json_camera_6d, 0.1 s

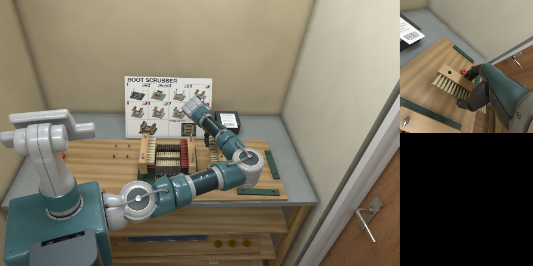R 68 48 1254, -7 77 64, 99 0 10, 55, tips 15 12 124, 24 82 125, 6 82 125, -10 43 56, -22 42 51. Base. Camera 996, 7 -76 -64
{"arm": {"position": [0.068, 0.048, 1.254], "rotation": [-0.081, -0.640, 0.764, 0.995, 0.000, 0.105], "gripper": 0.055, "thumb": [0.015, 0.012, 0.124], "index": [0.024, 0.082, 0.125], "middle": [0.006, 0.082, 0.125], "ring": [-0.010, 0.043, 0.056], "little": [-0.022, 0.042, 0.051]}, "base": [0.000, 0.000, 0.000]}

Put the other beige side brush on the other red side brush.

{"arm": {"position": [0.039, 0.027, 1.240], "rotation": [-0.077, -0.636, 0.768, 0.994, 0.006, 0.105], "gripper": 0.040, "thumb": [0.017, 0.029, 0.122], "index": [0.023, 0.073, 0.124], "middle": [0.005, 0.073, 0.123], "ring": [-0.011, 0.043, 0.056], "little": [-0.022, 0.042, 0.051]}, "base": [0.000, 0.000, 0.000]}
